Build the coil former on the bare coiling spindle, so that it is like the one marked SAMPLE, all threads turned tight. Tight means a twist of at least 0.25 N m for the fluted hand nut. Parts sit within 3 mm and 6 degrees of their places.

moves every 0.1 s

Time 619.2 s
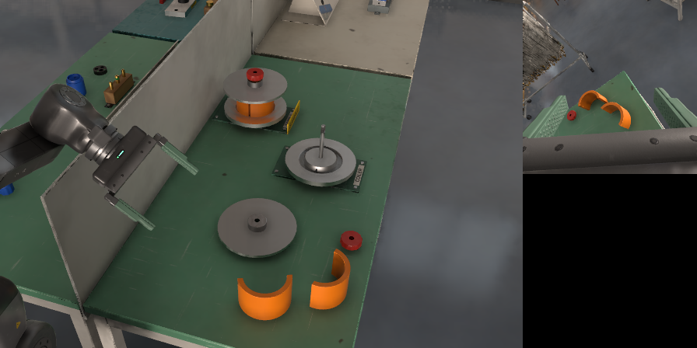C541 R464661419577557471443540428110e395594356

hold
B500498501
B499494503
B497489507
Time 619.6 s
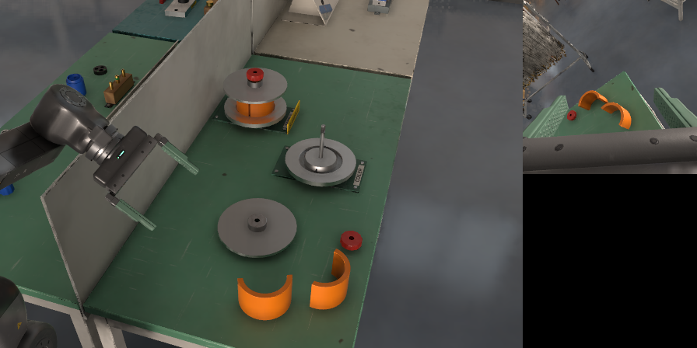C541 R465661419577557472444540428110e395594355

B496483511
B495477514
B494471517
B493465521
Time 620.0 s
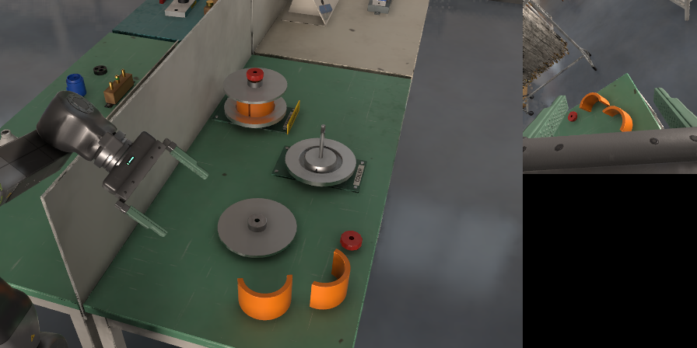C541 R471661415579557475447540425110e403594349

B492460525
B491456527
B490451530
B489447532
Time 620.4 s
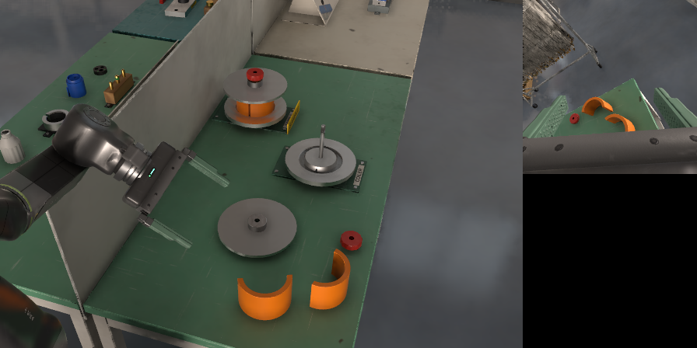C541 R481661410580557482454540421110e418594339

B489443535
B489439537
B488436539
B487433541
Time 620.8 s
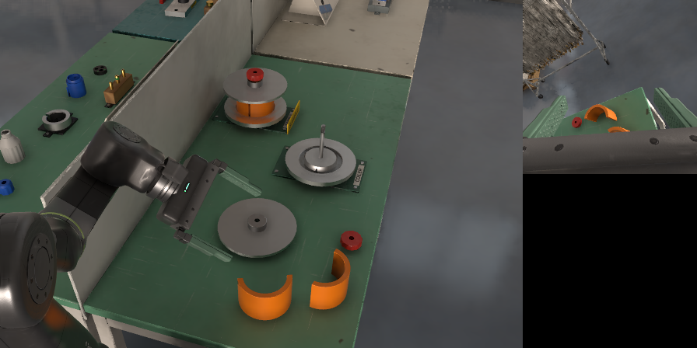C541 R496661404582557491463540416110e441594326

B487431542
B487429543
B487427544
B486426545
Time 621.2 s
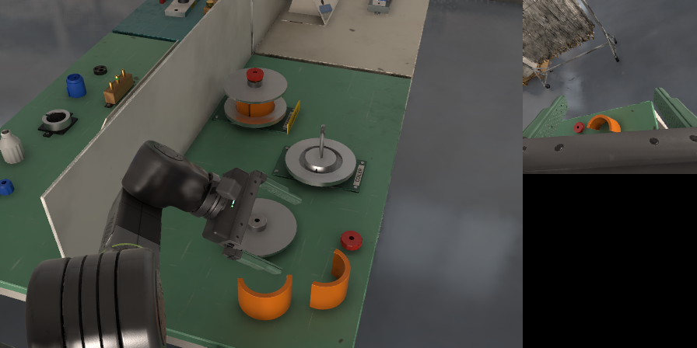C541 R515661398582557502474540412110e469594315

B486426546
B486426545
B487426545
B487427544
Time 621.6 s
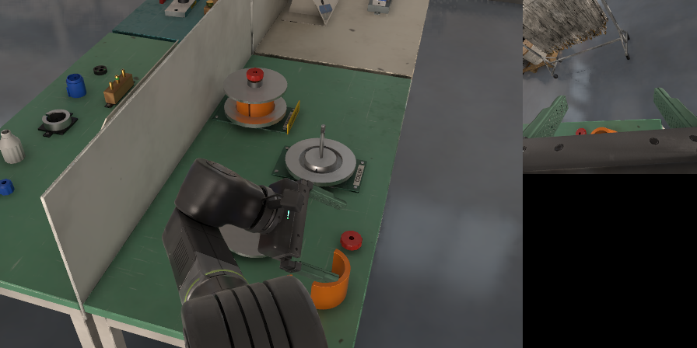C541 R534661396581557513486540410110e500594307

B487429544
B487430543
B487432541
B487435539
